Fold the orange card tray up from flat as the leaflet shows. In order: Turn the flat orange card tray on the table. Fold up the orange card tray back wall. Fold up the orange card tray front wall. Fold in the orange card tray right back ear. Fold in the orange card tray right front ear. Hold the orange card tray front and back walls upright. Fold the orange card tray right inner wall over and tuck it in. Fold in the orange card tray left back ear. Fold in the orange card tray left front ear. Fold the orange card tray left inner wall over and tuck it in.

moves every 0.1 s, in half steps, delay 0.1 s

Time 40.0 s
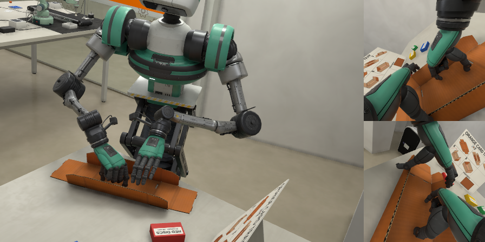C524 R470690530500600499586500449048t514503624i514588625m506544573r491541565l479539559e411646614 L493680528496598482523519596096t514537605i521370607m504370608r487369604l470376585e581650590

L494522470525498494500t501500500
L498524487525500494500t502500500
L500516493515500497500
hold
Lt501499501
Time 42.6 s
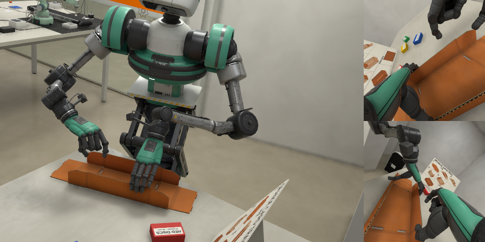C524 R452665529533593481580462454040t516509620i515585622m506544574r490541566l478539560e399643626 L493682530500600502523498597096t514536606i521371607m504369608r487369605l469375584e577649586

R450514450480498465500t499501490m500500501 Li501501501
R450518447481498467500t499496491i499505492r500500501 Li500501501
R459520455483498468500t500500492i500500493m500500501
R473528465483498468500t501503494i501497493 Li500501501
R499558481484498470500t501505495i501496495 Li500500501
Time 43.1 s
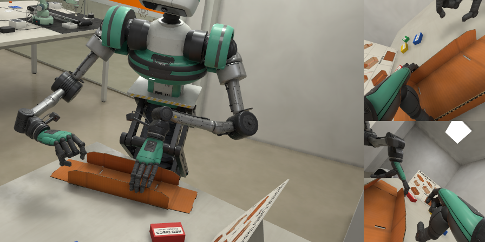C524 R441668516560573467564431465034t515513611i516580611m506544575r490540566l479539560e408647620 L493682530500600502523498597096t515536606i521371607m504369608r487369605l469375584e577649586

R524580496486500473500i500496498
R523560501491500484500t500503499m500500499r500500499l500500499
Rt500510498i501490497m500500497r500500497l500500498
Rt500501500i500499500m501500500r501500500l500500499 Li500502501
R499502498m500500501r500500501l500500501 Li500502500
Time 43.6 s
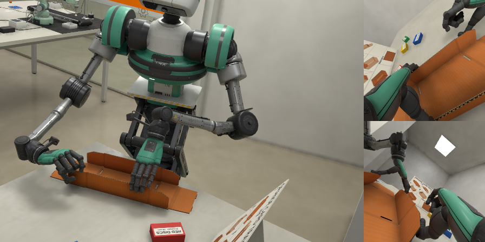C524 R445679515572558462551419473021t516522606i517571606m506544573r490540565l479539559e418649613 L493682530500600502523498597096t515536606i521369607m504369608r487369605l469375584e577649586

R501502504l500500501
R503502529
R510502556i500501500e487532575
R524500566e491532585
R539500558e501528575
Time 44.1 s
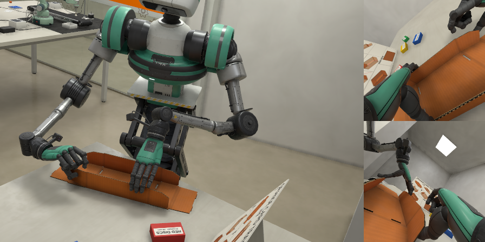C524 R446679523571559462552419472026t515519607i516575608m506544574r490540566l478539560e416652621 L493682530500600502523498597096t515536606i521371607m504369608r487369605l469375584e577649586

R555502540e513522554
R567502519t502500500e520516532 Li500499500
R569500493
R563502471
R547502452
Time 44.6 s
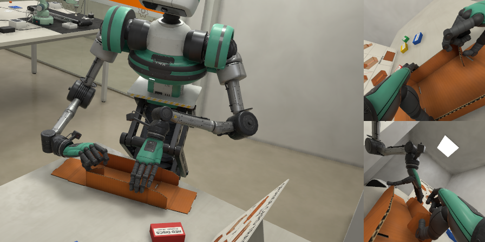C524 R462679529571559462552419472026t516519607i516575608m506544574r490540566l478539560e419658633 L493682530500600502524498597096t515536606i521369607m504369608r487369605l469375584e577649586

R528500446
R512500465
R498500494 Li500501501
R470500531 L502520503i500502501
R442498563500502500500t500500499 L503520505
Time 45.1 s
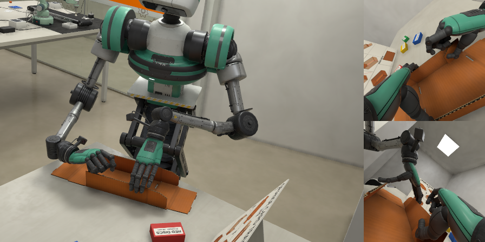C524 R467679522571559462552419472026t517519607i516575608m506544574r490540566l478539560e424657624 L493682530500600502524498597096t515536606i521369606m504369608r487369605l469375584e577649585

R428498578 L503520508
R424500580t499500500e458496573 L503520508
R423502578e461490569 L505522507
R428502578e468488566 L503522505
R450502579e478490569 L503522505
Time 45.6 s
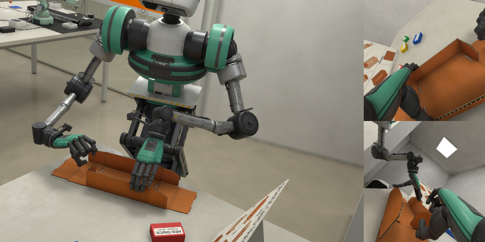C524 R447679543571559461552419472026t516519606i516575608m506544574r490540566l478539560e414657644 L494682531500600502523498597096t515536606i521370607m504369608r487369605l469375584e578649586

R477502582 L503522505
R508504587 L505522507t502498501
R535504581 L505522507
R566502532 L503522505
R579500474 L502522503
